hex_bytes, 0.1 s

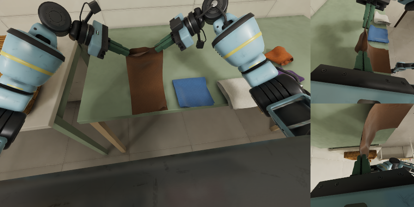R 12 300 439, -80 60 -2, 14 15 -98, 2. L -112 303 418, 77 61 19, 14 13 -98, 2. Base. Head -8 58. Camera 1280, 0 85 53, 100 0 0

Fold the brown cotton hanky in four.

8637BC8458128017DEFFF79F7BE8468217FD834FFF800800800800800
